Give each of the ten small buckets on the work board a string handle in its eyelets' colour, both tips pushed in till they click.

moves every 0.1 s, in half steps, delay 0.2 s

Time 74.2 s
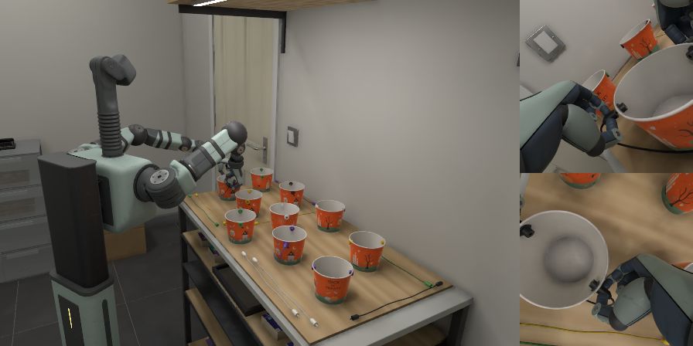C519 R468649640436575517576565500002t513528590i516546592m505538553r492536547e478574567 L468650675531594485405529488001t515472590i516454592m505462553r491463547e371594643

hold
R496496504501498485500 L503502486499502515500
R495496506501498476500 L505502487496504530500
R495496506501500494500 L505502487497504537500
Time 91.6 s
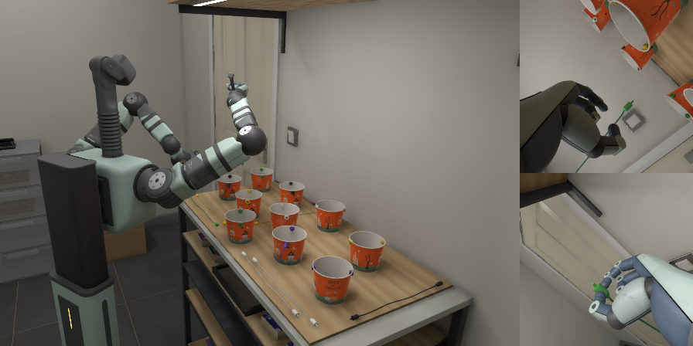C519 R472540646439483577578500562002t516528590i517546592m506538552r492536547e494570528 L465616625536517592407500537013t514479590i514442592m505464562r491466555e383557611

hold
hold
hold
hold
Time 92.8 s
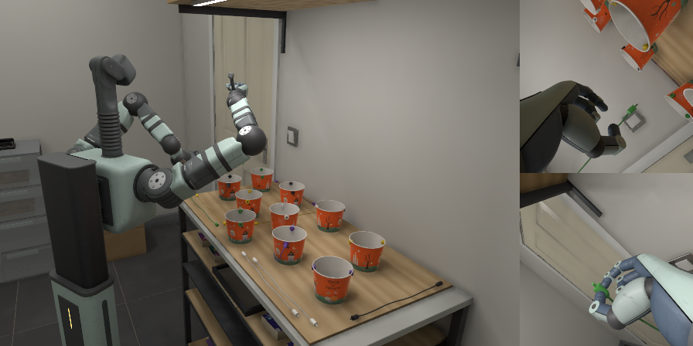C519 R472540646439483577578500562002t516528590i517546592m506538552r492536547e494570528 L465616625536517592407500537013t514479590i514442592m505464562r491466555e383557611

hold
hold
hold
hold
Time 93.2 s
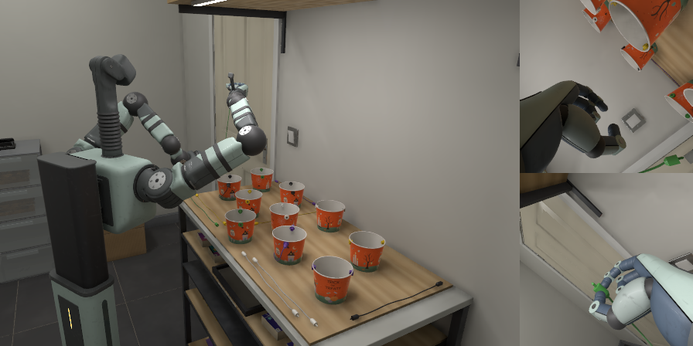C519 R472540646439483577578500562002t516528590i517546592m506538552r492536547e494570528 L465616625536517592407500537013t514479590i514442592m505464562r491466555e383557611

Ri501489492
hold
hold
hold
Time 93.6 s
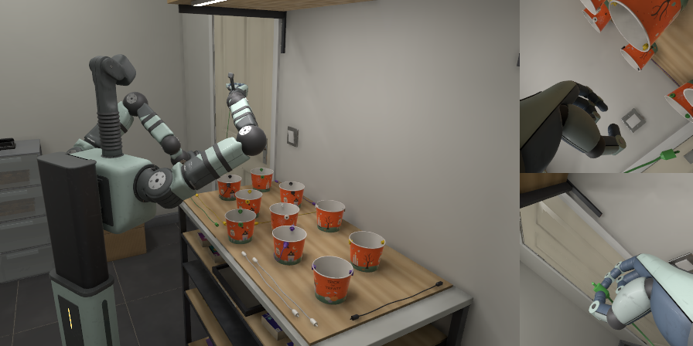C519 R472540646439483577578500562002t516528590i517546592m506538552r492536547e494570528 L465616625536517592407500537013t514479590i514442592m505464562r491466555e383557611

hold
hold
hold
hold
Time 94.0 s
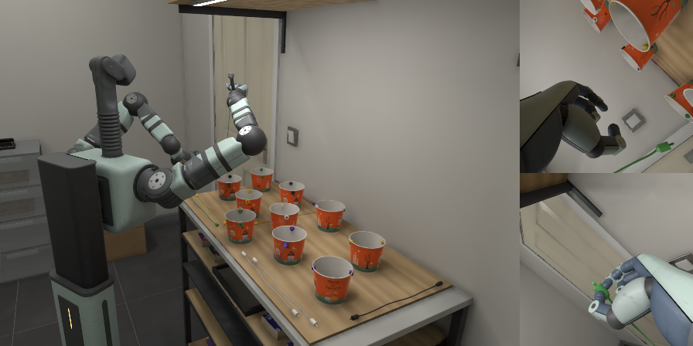C519 R472540646439483577578500562002t517528590i516546591m506538552r492536547e494570528 L465616625536517592407500537013t514479590i514442592m505464562r491466555e383557611

Rt500510495i502490493
hold
hold
hold
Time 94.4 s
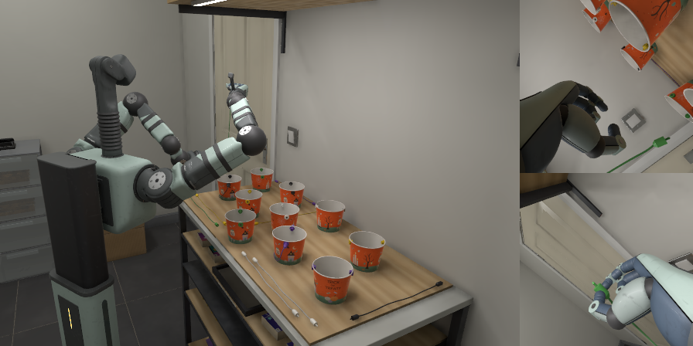C519 R472540646439483577578500562002t516528590i516546592m506538552r492536547e494570528 L465616625536517592407500537013t514479590i514442592m505464562r491466555e383557611

hold
hold
R454498497
R423498493
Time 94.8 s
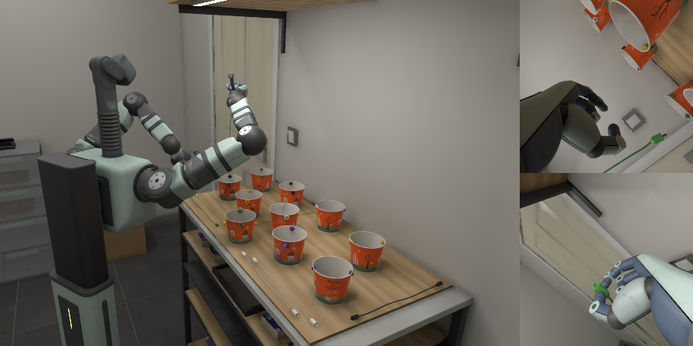C519 R472540646439483577578500562002t516528590i517546592m506538552r492536547e494570528 L465616625536517592407500537013t514479590i514442592m505464562r491466555e383557611

R461496485 L496498500
R531498478
R581500481
R586500489
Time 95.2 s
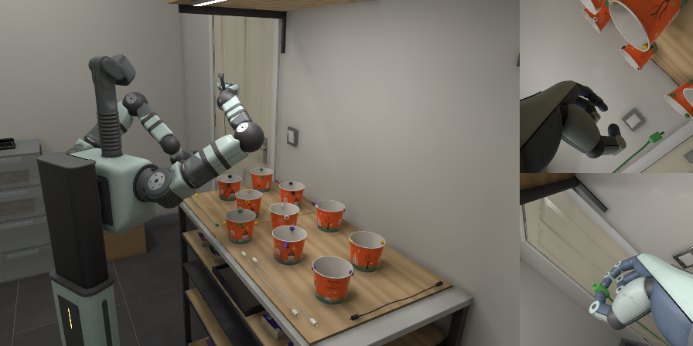C519 R465540644439483577578500562002t516528590i517546592m506538552r492536547e493567528 L465615625536517592407500537013t514479590i514442592m505464562r491466555e383557611

R528500512
R466498528
R450496524
hold
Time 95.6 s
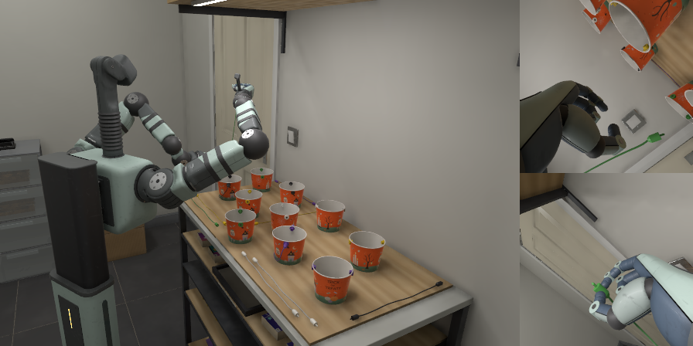C519 R477541644439483577578500562002t516528590i517546592m506538552r492536547e495571525 L466616625536517592407500537013t514479590i514442592m505464562r491466555e383557612

R495498497
hold
hold
hold
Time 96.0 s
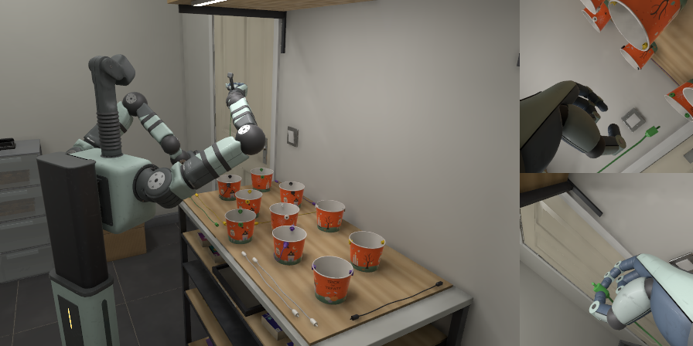C519 R472540646439483577578500562002t516528590i517546592m506538552r492536547e494569528 L465615625536517592407500537013t514479590i514442592m505464562r491466555e383557611

R492500503
hold
hold
hold
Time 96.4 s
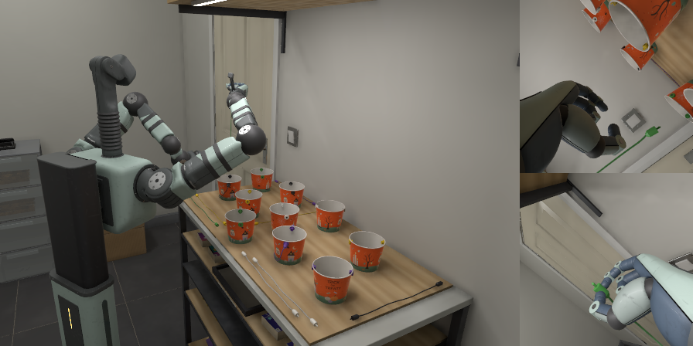C519 R472540646439483577578500562002t516528590i517546592m506538552r492536547e494569528 L465616625536517592407500537013t514479590i514442592m505464562r491466555e383557612

hold
hold
L500502513
L504506531
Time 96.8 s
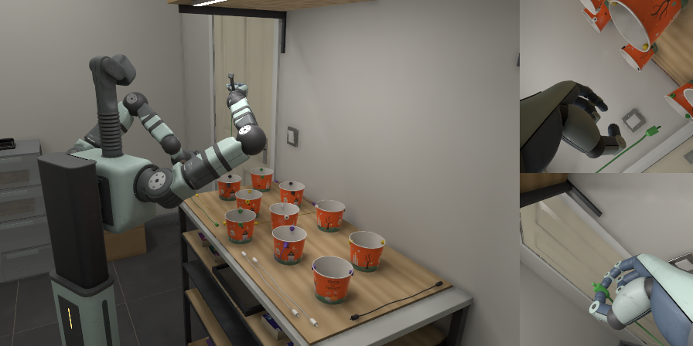C519 R472541646439483577578500562002t516528590i517546592m506538552r492536547e494569528 L466616625536517592407500537013t514479590i514442592m505464562r491466555e383557611

L511510546
L511512550
L511510546
L507508535e494508517
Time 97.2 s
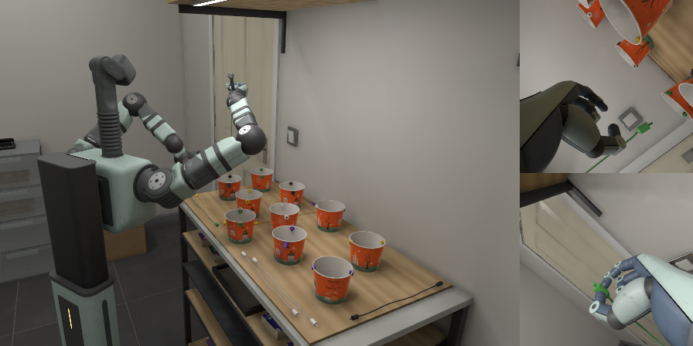C519 R472541646439483577578500562002t516528590i517546592m506538552r492536547e494569528 L468617632536517592407500536013t514479590i514442592m505464562r491466555e381558614

L502502519
hold
hold
hold
